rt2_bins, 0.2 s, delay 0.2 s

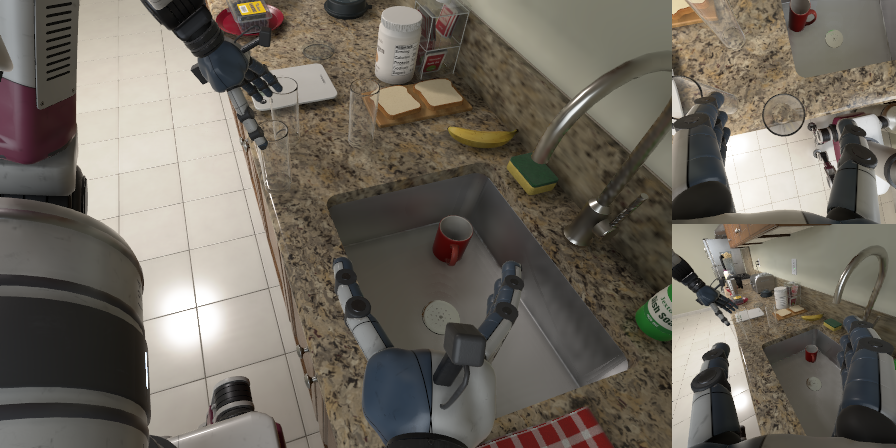R 443 -17 531, 43 89 -16, 90 -44 0, 126, tips 0 -75 145, 23 74 147, 0 74 147, -23 74 147. L 377 465 390, 45 -13 -88, -27 -96 0, 126, tips 0 76 145, 23 -74 147, 0 -74 147, -23 -74 147. Camera 300 -181 865, 21 59 -78, 95 -31 2

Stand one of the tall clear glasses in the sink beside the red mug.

0 128 128 128 128 128 128 0 128 128 128 128 128 128 128 128 128 128 128 128 129 128 110 126 121 128 45 128 126 128 128 131 128 128 131 128 128 131 128
